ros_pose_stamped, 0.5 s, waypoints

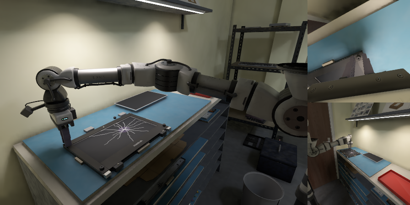R 870 247 42, 0 0 -100, 96 -29 0, 21. Base. Camera 337 512 376, 50 -79 -36, -85 -53 -2
pose: {position: {x: 0.8705, y: 0.2474, z: 0.0422}, orientation: {x: 0.804, y: 0.594, z: -0.001, w: 0.000}}
gripper: {position: 0.0214}
base: {forward: 0.0000, left: 0.0000, turn_left: 0.000}

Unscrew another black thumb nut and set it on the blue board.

pose: {position: {x: 0.8699, y: 0.2469, z: 0.0426}, orientation: {x: 1.000, y: 0.025, z: -0.001, w: -0.001}}
base: {forward: -0.0003, left: 0.0001, turn_left: 0.000}
